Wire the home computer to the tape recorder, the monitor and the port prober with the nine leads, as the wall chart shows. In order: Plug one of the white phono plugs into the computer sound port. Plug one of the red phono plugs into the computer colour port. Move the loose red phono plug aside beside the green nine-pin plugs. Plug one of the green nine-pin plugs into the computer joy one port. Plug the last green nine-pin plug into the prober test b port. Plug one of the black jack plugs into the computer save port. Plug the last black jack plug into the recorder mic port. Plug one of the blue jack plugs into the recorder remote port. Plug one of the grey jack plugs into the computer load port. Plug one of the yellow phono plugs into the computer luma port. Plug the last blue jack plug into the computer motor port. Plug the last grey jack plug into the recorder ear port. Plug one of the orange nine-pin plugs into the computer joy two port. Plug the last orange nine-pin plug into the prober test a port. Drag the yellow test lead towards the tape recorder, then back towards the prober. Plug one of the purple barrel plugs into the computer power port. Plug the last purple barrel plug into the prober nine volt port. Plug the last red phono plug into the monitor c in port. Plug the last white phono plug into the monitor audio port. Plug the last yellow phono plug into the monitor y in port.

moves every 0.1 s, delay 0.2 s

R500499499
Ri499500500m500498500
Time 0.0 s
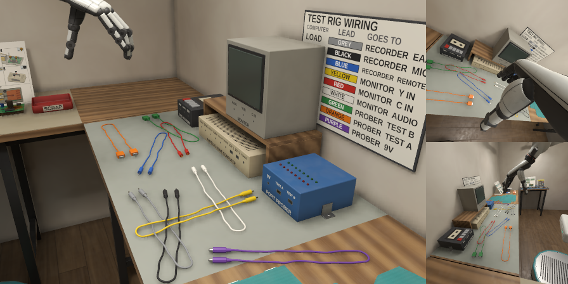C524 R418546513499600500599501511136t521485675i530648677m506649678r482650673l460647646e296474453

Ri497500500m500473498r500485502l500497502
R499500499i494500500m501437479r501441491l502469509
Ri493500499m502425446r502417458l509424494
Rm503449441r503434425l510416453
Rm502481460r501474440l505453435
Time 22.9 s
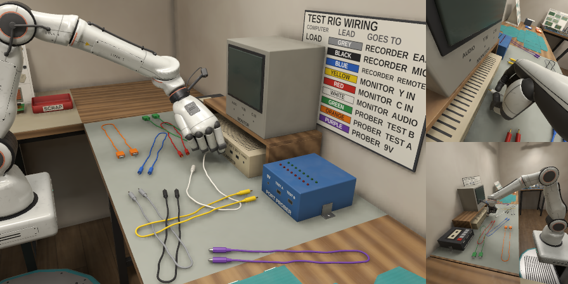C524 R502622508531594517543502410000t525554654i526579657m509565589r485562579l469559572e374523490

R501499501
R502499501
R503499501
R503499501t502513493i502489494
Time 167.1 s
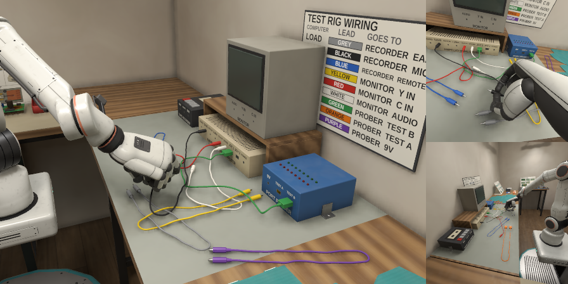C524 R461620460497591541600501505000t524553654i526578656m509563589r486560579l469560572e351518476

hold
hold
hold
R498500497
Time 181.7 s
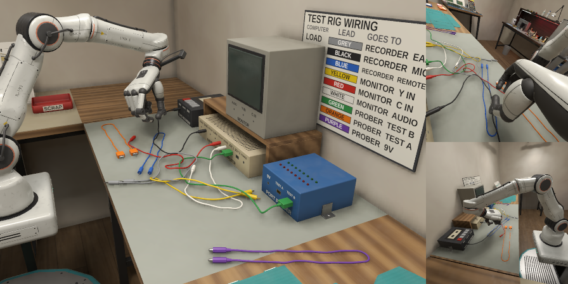C524 R449610536516596476444489418008t525546655i525587657m509562605r486557594l470555585e380531511

R498508446496525502500
R498509449497523502500
R499512454497521502500
R500514465497516502500
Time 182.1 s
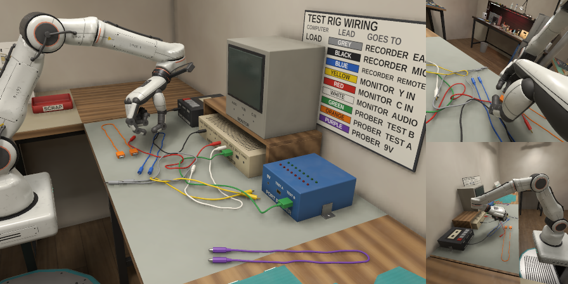C524 R447613513503595468419483444008t525546655i525587657m509562605r486557594l470555585e385531503

R501514476497511502500
R501513486
R502512492
R501507497500500499500
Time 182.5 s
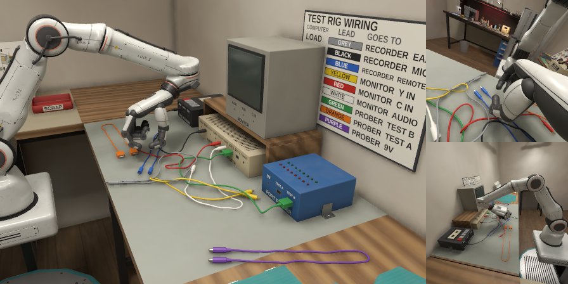C524 R447619500493593465409479464008t525546655i525587657m509562605r486557594l470555585e391533499

hold
hold
hold
R499499499
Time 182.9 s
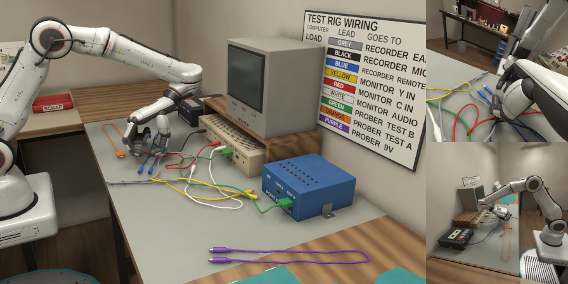C524 R448622498493593464409480464008t525546655i525587657m509562605r486557594l470555585e391533499

hold
R499499498
R496500495502499495500
R494501490505498490500
R492501487507497486500
R491503486508496484500
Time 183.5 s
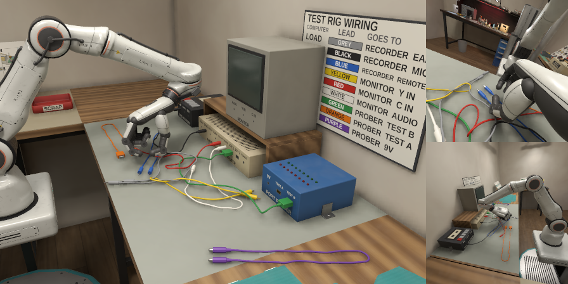C524 R447623497498594466409485463008t525546655i525587657m509562605r486557594l470555585e386530497

R491506488508496484500
R493508490507497486500
R497510493504499492500
R499510495
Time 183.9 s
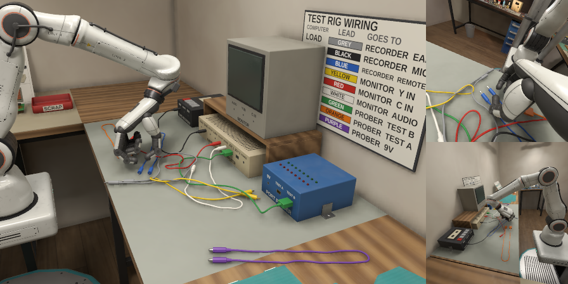C524 R445625492522595476410510458008t525546655i525587657m509562605r486557594l470555585e369522489

R501510496
R500508497
R500504498
R500501499501499500500i499500501
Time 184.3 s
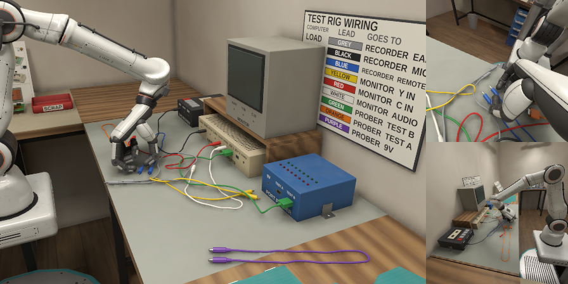C524 R445630491526594478411515458008t525546655i525587657m509562605r486557594l470555585e369522489

Ri499501501
hold
hold
Rt500505500i500496501
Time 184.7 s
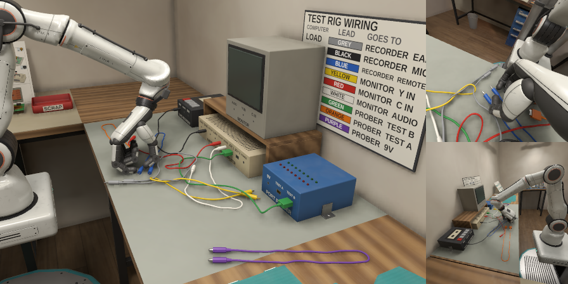C524 R445630490526594479411515457007t525546655i525587656m509562605r486557594l470555585e369522489

hold
Rt500505500
Rt500503500i501495500
Rt500498500
R501501500i500499500
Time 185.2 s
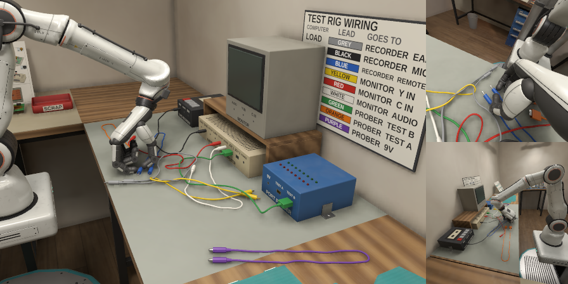C524 R445630490526594479411515457001t525551655i525584656m509562605r486557594l470555585e369522488

Rt501508496i501494496m500500498r500500498l500501498
Rt502519491i503484491m500500495r500500496l501500496
Rt503525487i504478487r500500496l501501496
Rt502519491i503483490m500500495r500500496l501501496
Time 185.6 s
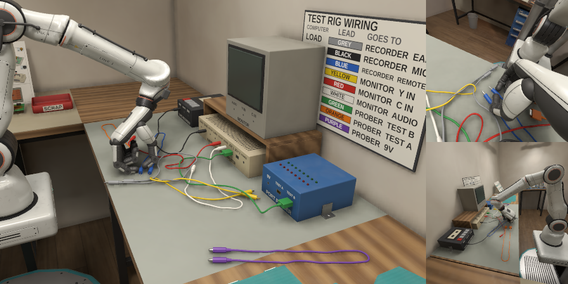C524 R445630490526594479411515457000t525553653i526579655m509562604r486557592l470556583e369522489

R500497500t502515493i502486492m500500496r500500496l501501496
R500492500t502510495i501490494m500500496r500501496
R499487500t502509496i501491495m500500496r500501496l500501497
R499485501t501509496m500500496r499501496l500500497
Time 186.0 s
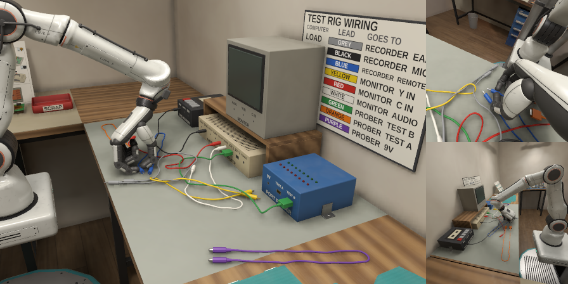C524 R445630491526594479411515457000t525554654i527579656m509562597r486557587l471557578e369521488

R500484502m500500496r499501496l500501497
R500485503t501510495i501489494m500501496r499501497l500501497
R500487503t501509495i501491495m500501497r500502498l500501498
R499490502m500502498r500502498l500501498
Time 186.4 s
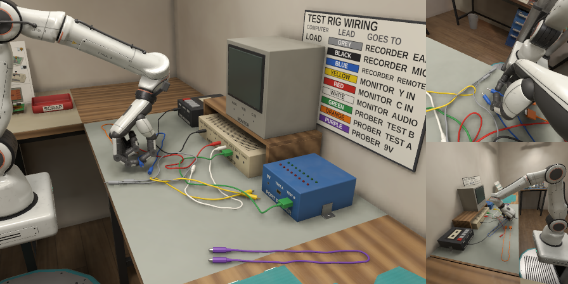C524 R445623491526594480411515457000t525554654i527579656m509562592r486558582l470558574e366521488

R500494501l500501499
R500497500r499502499
hold
hold
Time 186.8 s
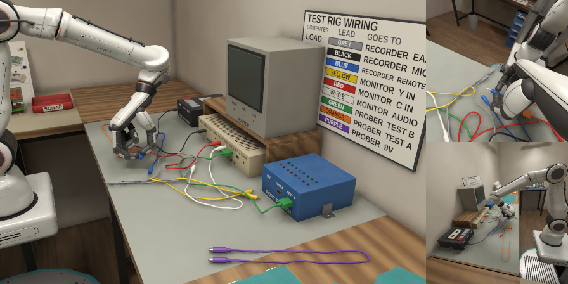C524 R445620492526594479411515457000t525554654i526579656m509564589r486560580l469559572e366521488

hold
hold
R500501500
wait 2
R499499500
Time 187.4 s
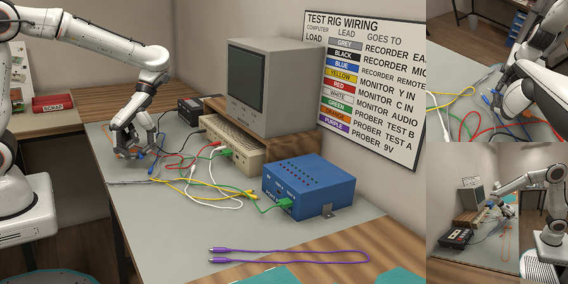C524 R445620492526594479411515457000t525554654i526579656m509564589r485561580l469559572e366521488

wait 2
R500496507500499500500
R501492516499496500500
R501490527498490500500
R501489536498483499500
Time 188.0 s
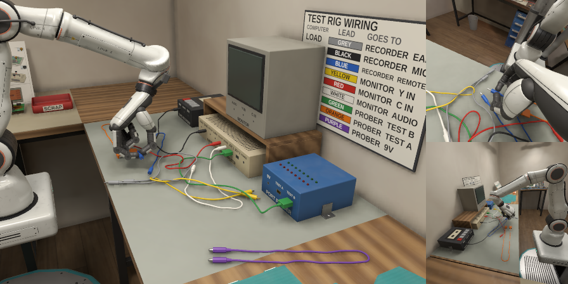C524 R445619495526594479412515456000t525554654i526579656m509564589r485561580l469559572e366521489

R501488543498479499500t502512494i502488493
R501488547498478498500t502514493i503486492
R502489548498477498500t503517491i504484490
R502489548498477499500t503519490i504482489
